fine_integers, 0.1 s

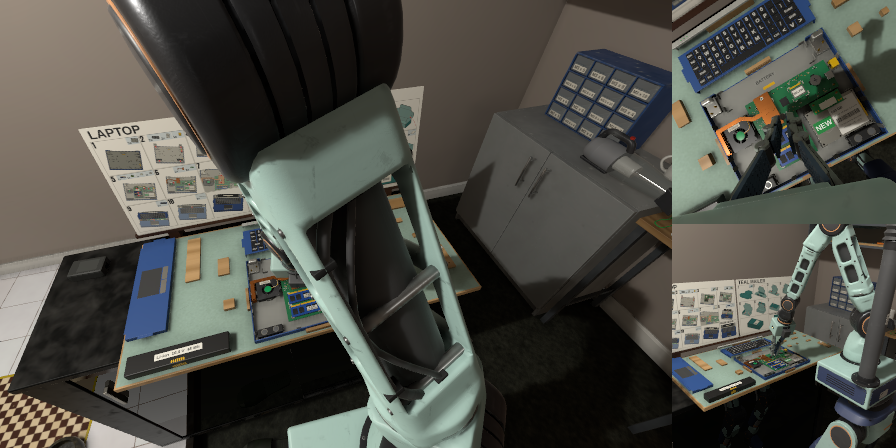R 414 97 76, 35 -7 -93, -21 -98 0, 10. Base. Camera -2 117 685, 68 -16 -72, -23 -97 0
41387,9666,7620,30397,-3170,5669,984,0,0,0

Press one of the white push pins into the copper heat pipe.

41006,11506,6801,30316,-2442,6448,689,1,-1,0
